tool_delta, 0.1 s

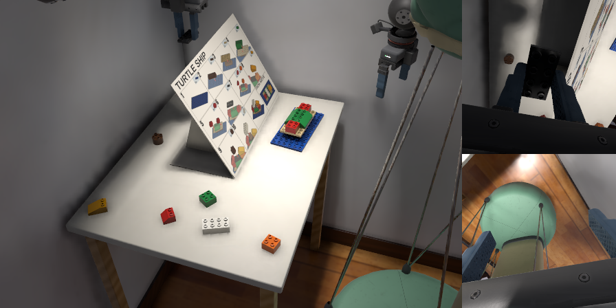R 405 696 1092, 0 100 0, 70 0 71, 110. L -142 547 1147, 0 100 0, 92 0 -40, 31. Base. Camera 1548, -3 65 76, 100 5 0

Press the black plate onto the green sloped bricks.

R500500500 L517550498500500501469 B500500500
